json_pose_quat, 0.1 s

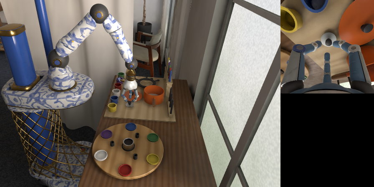R 458 76 70, -1 -1 -100, 86 51 -1, 36, tips 0 -26 147, 23 13 146, -23 13 146. Base. Camera 555 -1045 840, -2 84 -54, 100 6 5
{"arm": {"position": [0.458, 0.076, 0.070], "rotation": [0.003, -0.496, -0.869, 0.006], "gripper": 0.036, "thumb": [0.000, -0.026, 0.147], "index": [0.023, 0.013, 0.146], "middle": [-0.023, 0.013, 0.146]}, "base": [0.000, 0.000, 0.000]}

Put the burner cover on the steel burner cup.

{"arm": {"position": [0.458, 0.080, 0.068], "rotation": [0.003, -0.495, -0.869, 0.003], "gripper": 0.037, "index": [0.023, 0.013, 0.147]}}
